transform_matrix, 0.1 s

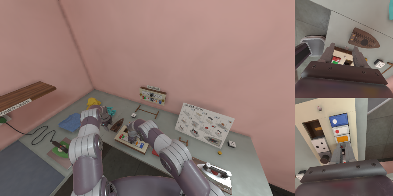R 451 126 67, 0 0 -100, -92 38 0, 15. L 548 366 132, 1 0 -100, 98 -22 1, 58. Base. Camera 23 2 914, 77 2 -63, 2 -100 0
right matrix: -0.383 -0.924 0.003 0.451 -0.924 0.383 -0.002 0.126 0.001 -0.003 -1.000 0.067; gripper: 0.015
left matrix: 0.216 0.976 0.012 0.548 0.976 -0.216 0.002 0.366 0.005 0.012 -1.000 0.132; gripper: 0.058
base: 0.000 0.000 0.000

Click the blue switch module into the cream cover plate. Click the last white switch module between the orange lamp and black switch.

right matrix: -0.383 -0.924 0.001 0.451 -0.924 0.383 -0.002 0.126 0.001 -0.002 -1.000 0.064
left matrix: 0.219 0.976 0.010 0.550 0.976 -0.219 0.000 0.367 0.002 0.010 -1.000 0.131
